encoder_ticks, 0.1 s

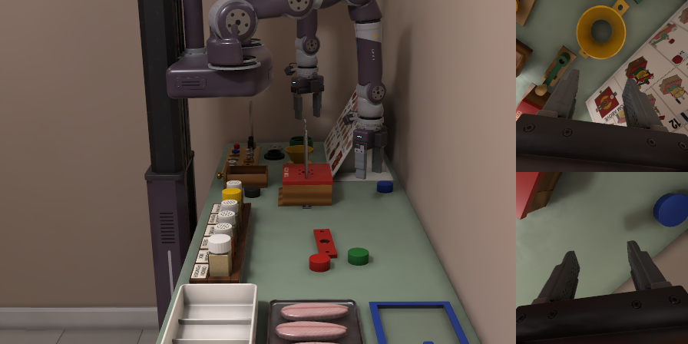R joints -18 74 -4 106 -6 5 66, 413 -79 92, -1 -1 -100, 67 74 -1, 64. L joints 20 4 75 101 1 0 -82, 257 260 178, 0 0 -100, 87 49 0, 58. Torso joints 893. Base. Camera 185 -1796 649, -4 95 -31, 100 4 -3
1848,2886,2003,3251,1980,2105,2799,64,2273,2089,2898,3202,2065,2054,1118,58,893,0,0,2048

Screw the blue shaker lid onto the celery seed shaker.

1820,2921,1984,3185,2037,2156,2650,64,2350,2117,2902,3165,2081,2060,1130,58,893,0,0,2048
